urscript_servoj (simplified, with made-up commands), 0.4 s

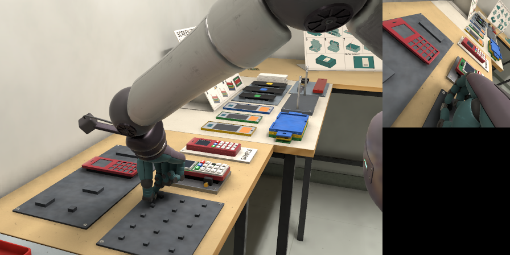R joints -59 72 -57 95 26 46 89, 522 49 3, 0 0 -100, 8 -100 0, 2, tips 18 33 107, 19 56 108, 7 43 74, -9 40 66, -22 39 59. Torso joints 684. Base. Camera 195 695 385, 35 -88 -31, -93 -37 1
servoj([-1.0261, 1.2613, -0.9900, 1.6590, 0.4595, 0.8101, 1.5603])
rq_move(250)
set_thumb([0.018, 0.033, 0.107])
set_index([0.019, 0.056, 0.108])
set_middle([0.007, 0.043, 0.074])
set_ring([-0.009, 0.040, 0.066])
set_little([-0.022, 0.039, 0.059])
set_torso([0.684])
set_base([0.000, 0.000, 0.0000])

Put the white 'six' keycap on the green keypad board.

servoj([-1.0303, 1.2216, -1.0081, 1.6834, 0.4537, 0.8174, 1.5488])
rq_move(255)
set_thumb([0.018, 0.037, 0.104])
set_index([0.020, 0.052, 0.105])
set_middle([0.007, 0.043, 0.069])
set_ring([-0.009, 0.040, 0.061])
set_little([-0.021, 0.039, 0.056])
